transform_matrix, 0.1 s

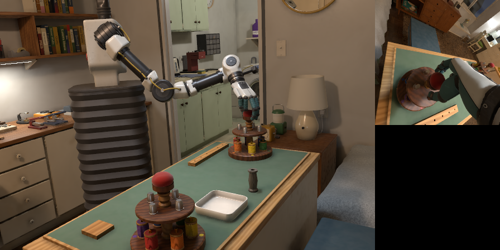R 552 -422 173, -1 1 -100, 23 -97 -1, 58, tips 15 10 124, 24 83 125, 7 83 125, -10 40 65, -21 39 59. Base. Camera 115 -1718 479, 14 96 -24, 99 -16 -7
matrix: 0.973 0.230 -0.005 0.552 0.230 -0.973 0.006 -0.422 -0.004 -0.007 -1.000 0.173; gripper: 0.058; thumb: 0.015 0.010 0.124; index: 0.024 0.083 0.125; middle: 0.007 0.083 0.125; ring: -0.010 0.040 0.065; little: -0.021 0.039 0.059
base: 0.000 0.000 0.000

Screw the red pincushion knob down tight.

matrix: 0.739 0.673 -0.001 0.552 0.673 -0.739 0.000 -0.422 -0.001 0.000 -1.000 0.173; thumb: 0.015 0.011 0.124; ring: -0.010 0.040 0.066; little: -0.021 0.039 0.060
